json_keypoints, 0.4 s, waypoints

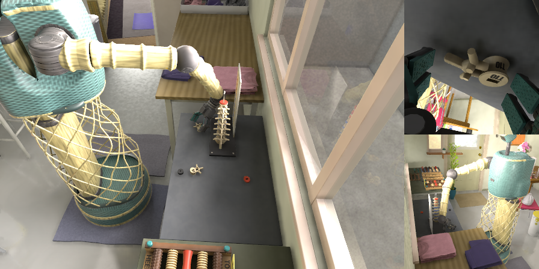R 658 -62 28, -61 -21 -76, 34 -94 -1, 98. Base. Camera 462 -1223 1171, 13 68 -72, 98 -19 0
{"arm": {"points": [731.4, -36.3, 119.3, 638.4, -6.7, 28.0, 678.4, -117.4, 27.3]}, "base": [0.0, 0.0, 0.000]}

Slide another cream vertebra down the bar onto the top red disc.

{"arm": {"points": [731.3, -36.2, 119.4, 642.9, -18.7, 28.0, 674.0, -104.9, 27.3]}, "base": [0.1, 0.0, 0.000]}
